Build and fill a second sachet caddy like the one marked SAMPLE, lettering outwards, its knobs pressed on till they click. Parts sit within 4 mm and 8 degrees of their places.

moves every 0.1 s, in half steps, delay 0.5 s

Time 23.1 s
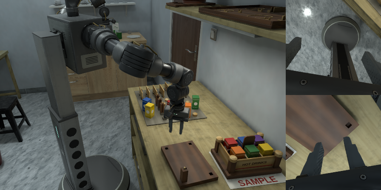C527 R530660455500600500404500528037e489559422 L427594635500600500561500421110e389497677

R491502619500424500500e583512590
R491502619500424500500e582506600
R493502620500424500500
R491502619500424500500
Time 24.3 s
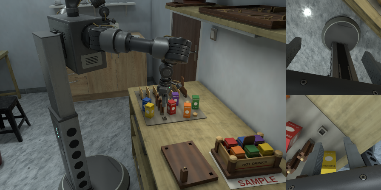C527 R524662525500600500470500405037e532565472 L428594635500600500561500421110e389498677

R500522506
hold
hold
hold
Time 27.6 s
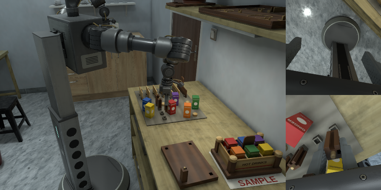C527 R529665528500600500476500403023e533567475 L428594635500600500561500421110e389498677

R534502387500574500500
R535502391498574499500
R536502390499574497500
R536502390498574499500
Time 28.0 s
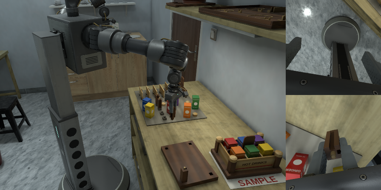C527 R535666507500600500432500427023e524566456 L427594635500600500561500421110e389498677

R534502389500574500500
R535500391500574500500
R536502390501572498500
R536502390501572498500
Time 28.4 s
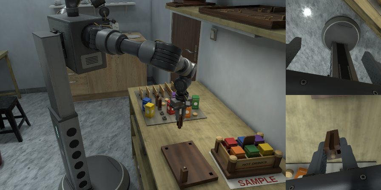C527 R542666486500600500405500468023e515564443 L427594634500600500561500421110e389498677

R536502390500574500500
R535500391498574499500
R535502391498574499500
R535502391498572499500
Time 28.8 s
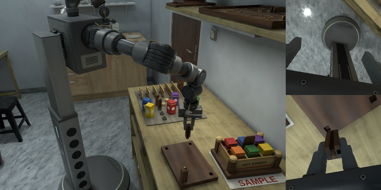C527 R549667464500600500402500517023e508563436 L427594635500600500561500421110e389498677

R532502395500570500500
R531504403500566500500e535526539
R524512424498552499500e537532540
R520522448498536499500e533538541
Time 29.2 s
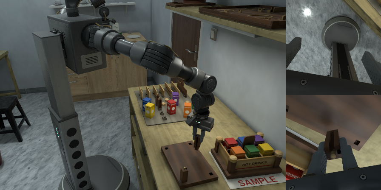C527 R557667443500600501422500563023e507563435 L427594634500600500561500421110e389498677

R510528472498518499500
R504526489
R501514496
hold
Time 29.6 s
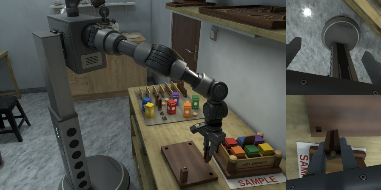C527 R563668423500600501459499591023e511566440 L427594634500600500561500421110e389498677

R500500500
hold
hold
R497500501500502500500
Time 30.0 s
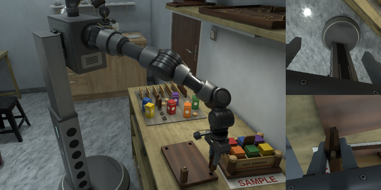C527 R566672415500600500475500597023e516573446 L428594635500600500561500421110e389498677

R495502502
R495506502
R497510501
R498514499
R500518500
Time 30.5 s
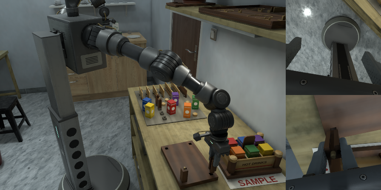C527 R566673415500600500475500597023e516574446 L428594635500600500561500421110e389498677

R499518502
R497518501
R497516501
R497514501
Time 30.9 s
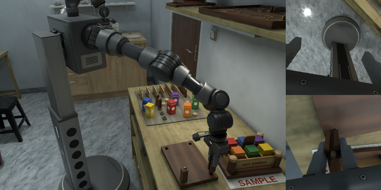C527 R565674416500600500476500597023e515574446 L427594635500600500561500421110e389498677

hold
R499504502
hold
hold
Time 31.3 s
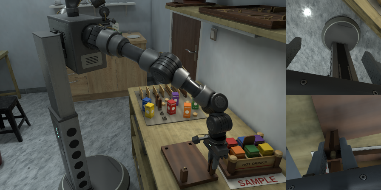C527 R565678416501600500476500597023e516576447 L428594635500600500561500421110e389498677

hold
R497500501502500501510
hold
hold
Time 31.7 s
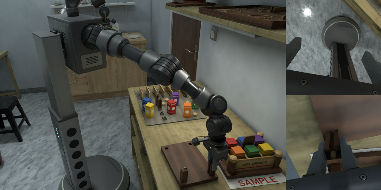C527 R565680416501600500476500597023e516578448 L428594635500600500561500421110e389498677

hold
R500492500
R500478500
R500458500
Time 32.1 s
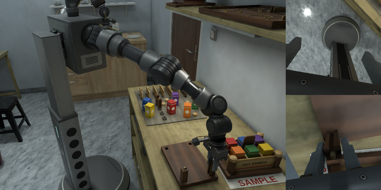C527 R565680416500600500476500597033e516578448 L428594635500600500561500421110e389498677

R500438500
R500424500
R499418502
R495430515499496502503
R488452534499490502500
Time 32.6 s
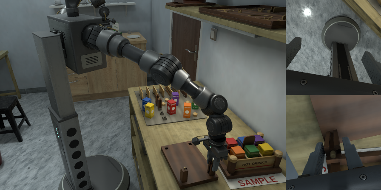C527 R565678416500600501476500597033e516577447 L428594635500600500561500421110e389498677

R481476561499482502500
R473490586500474500500
R468498607500468500500
R464500617502466501500
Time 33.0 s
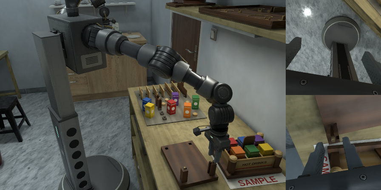C527 R565665416501600500476500597033e514568442 L427594635500600500561500421110e389498677

R465502621502464501500
R463504621502464501500
R463504621502466501500
R464504619502466501500
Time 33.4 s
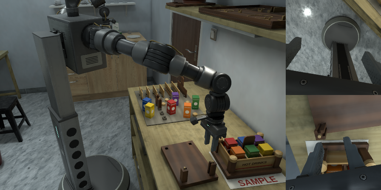C527 R562658426500600500466500594036e507562435 L428594634500600500561500421110e389498677

R464504619502464501500
R464504619499464502500
R463504621499464502500
R466502619502466501500e547500548 Le500500500
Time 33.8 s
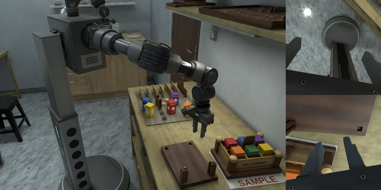C527 R555659449500600500444500583036e504561432 L427594635500600500561500421110e389498677

R464502619502466501500
R466500617500466500500
R461504620500464500500
R463504621502464501500
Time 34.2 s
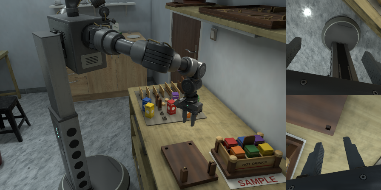C527 R548659472500600500426500568036e508561436 L427594634500600500561500421110e389498677

R464504619502466501500
R464502619500466500500
R464502619500464500500e551506610
R464502619500464500500e546504619
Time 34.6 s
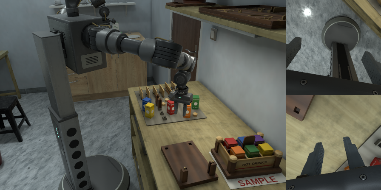C527 R541660494500600500413500549036e518562447 L428594635500600500561500421110e389498677

R463502621500464500500e540504619
R463502621500466500500e531510627
R464502617501466503500e521508623
R465502615501466503500
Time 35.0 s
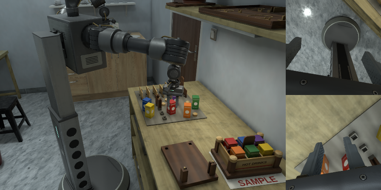C527 R533661517500600500404500527036e528564464 L428594635500600500561500421110e389498677

R471508598500470500500
R477518574501478498500
R487526544500486500500
R493528521
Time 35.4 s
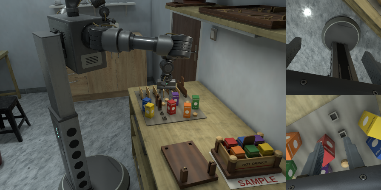C527 R526661540500600500400500504036e536565487 L427594635500600500561500421110e389498677

R498522506
R500512500
hold
hold
